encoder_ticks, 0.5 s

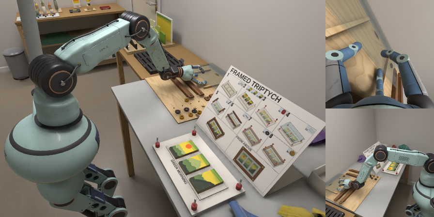R joints -22 64 80 30 -48 43, 738 216 851, 96 -1 -28, 14 -87 48, 64, tips 0 -54 147, 11 5 147, -47 27 147. Torso joints 275. Base. Camera 22 -776 1478, 34 73 -59, 91 -42 -1
1801,2771,2961,2387,1496,2533,64,0,-54,147,11,5,147,-47,27,147,275,0,0,2048

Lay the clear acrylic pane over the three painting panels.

1815,2833,2844,2374,1503,2521,64,0,-55,147,11,6,147,-47,27,147,275,0,0,2048
